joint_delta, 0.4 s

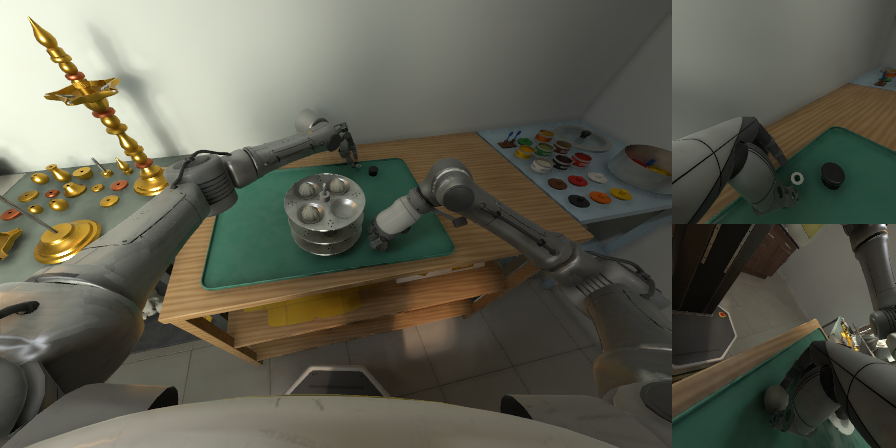R joints 36 49 -36 128 88 -78 -55, 486 -116 30, 23 13 -97, -50 86 0, 17, tips 15 27 134, 17 74 135, 7 47 76, -11 43 68. L joints 72 22 -65 59 70 -40 48, 836 -52 48, -10 -49 -87, -98 21 0, 19, tips 14 -26 134, 16 -75 135, 7 -47 80, -11 -43 72. Torso joints 644. Camera 133 0 537, 63 1 -78, 2 -100 0

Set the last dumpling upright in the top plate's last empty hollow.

R509506509508513495511484t500509499i500493499m500500495r500501495 L500500500500500500500500t500500500i500500500m500500500r500499499
